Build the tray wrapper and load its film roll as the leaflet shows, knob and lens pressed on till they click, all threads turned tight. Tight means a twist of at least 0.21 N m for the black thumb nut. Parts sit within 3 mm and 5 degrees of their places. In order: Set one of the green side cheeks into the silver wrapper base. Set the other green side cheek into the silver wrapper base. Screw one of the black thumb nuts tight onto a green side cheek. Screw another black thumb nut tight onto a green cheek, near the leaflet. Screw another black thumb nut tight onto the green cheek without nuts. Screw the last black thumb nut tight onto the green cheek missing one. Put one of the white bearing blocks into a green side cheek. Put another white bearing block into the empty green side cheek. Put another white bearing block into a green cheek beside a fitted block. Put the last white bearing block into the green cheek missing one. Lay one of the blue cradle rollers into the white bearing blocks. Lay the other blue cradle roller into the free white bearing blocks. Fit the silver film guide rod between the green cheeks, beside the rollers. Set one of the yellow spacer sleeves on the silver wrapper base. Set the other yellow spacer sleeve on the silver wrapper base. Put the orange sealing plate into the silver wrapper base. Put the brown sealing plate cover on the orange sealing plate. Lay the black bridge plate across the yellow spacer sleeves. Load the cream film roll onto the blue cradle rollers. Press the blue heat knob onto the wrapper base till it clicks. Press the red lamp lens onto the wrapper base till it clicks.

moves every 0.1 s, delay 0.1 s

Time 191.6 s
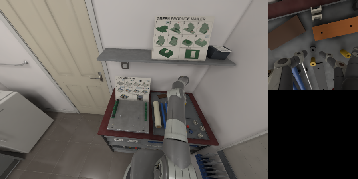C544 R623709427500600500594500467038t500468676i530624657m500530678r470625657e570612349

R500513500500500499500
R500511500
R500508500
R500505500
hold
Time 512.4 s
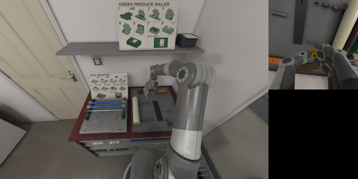C544 R537667404494600499403494478017t500481675i530513676m500522679r470512676e558551320

R452500481500500502500
R452500481
R453500482
R452500482499501501500
R452500481
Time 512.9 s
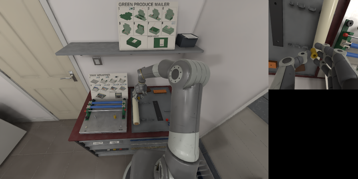C544 R510667394492600499403492478017t500481675i530513676m500522679r470512676e548547316

R452500481500500501500
R453499482
R453499482500500501500
R452500481499500502500t500507498m500487496
R452500481
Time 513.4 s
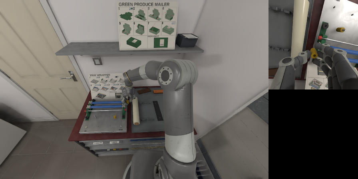C544 R484667383491600498403491479017t500481675i530513676m500522679r470512676e537545314

R453500482
R452500482500500501500
R452500481
R453500481500500501500
R453500481
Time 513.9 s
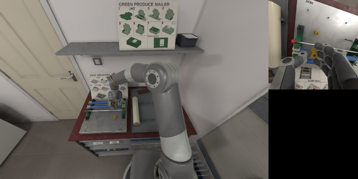C544 R457667372490599498403490479017t500481675i530513676m500521679r470512676e526547314

R452500482500500501500
R452501482
R453501482500500502500
R454503481
R455504482
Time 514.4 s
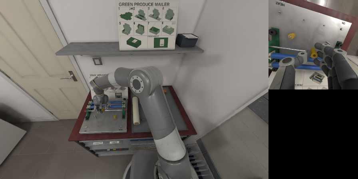C544 R430668362488599497403488479017t500481675i530513676m500521679r470512676e512552315

R460506485
R468508488
R482511493
R492512496500500501500
R497507499
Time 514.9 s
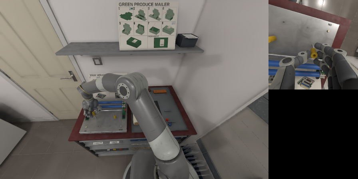C544 R413673355488599498403488479017t500481675i530513676m500521679r470512676e500559315

hold
hold
R501499500
hold
hold
hold
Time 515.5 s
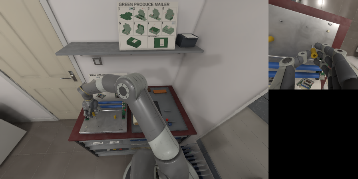C544 R413674355487599497403487479017t500481675i530513676m500521679r470512676e499560315

R500500499501500498500
R500501499
R499503499500500499500i500499500m500486495r500499500
R501505501
R501505501
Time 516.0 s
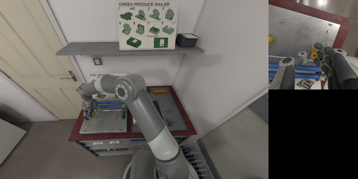C544 R412675355490599498403489479017t500481675i530512676m500521679r470512676e498561315

R500505500
R500505500
R501505500
R501505499
R500505500
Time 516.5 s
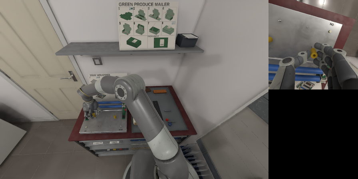C544 R413677355490599498403489479017t500481675i530512676m500521679r470511676e497562316

R500505500
R500505500
R500505500
R500505500
R501505500
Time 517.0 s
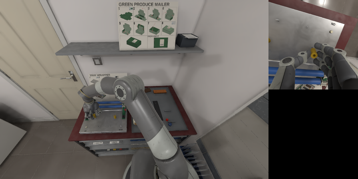C544 R412681355490599498403489479017t500481675i530512676m500521679r470511676e496563316

R501505499
R500505500
R500505500
R500505500
R501505499
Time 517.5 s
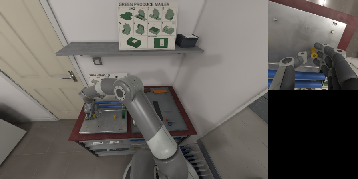C544 R413683355490599498403489479017t500481675i530512676m500521679r470511676e496565317

R501505500
R500505500
R500505500
R500505500
R500505499
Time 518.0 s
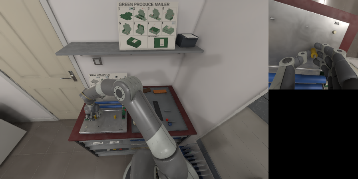C544 R413686355490599498403489479017t500481675i530512676m500521679r470511676e495566318

hold
R501501500
hold
hold
Rt500505499m500489497
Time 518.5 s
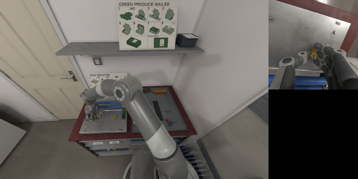C544 R413687355490599498403489479018t500481676i530512676m500522679r470511676e495567318

Rt500502500m500496499
Rt500499500i500501500m500501500r500501500
Rt500498500i500503500m500502500r500503500
Rt500496499i500504500m500503499r500504500
Rt500495499i500505500m500504499r500505500
Rt500494500i500510501m500505499r500510501
Rt500495501i500510502m500502500r500510502
Rt500496501
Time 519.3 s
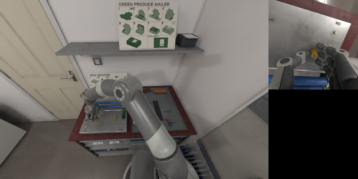C544 R413688355490599498403489479029t500475675i530520677m500527678r470520677e495567318

Ri500504501m500499500r500504501
R500498500t500495500i500505500m500502500r500506500
R500490500t500487500i500513500m500511500r500513500
R501480500500501500500t500485500i500515500m500514500r500515500
R506471503500503500500
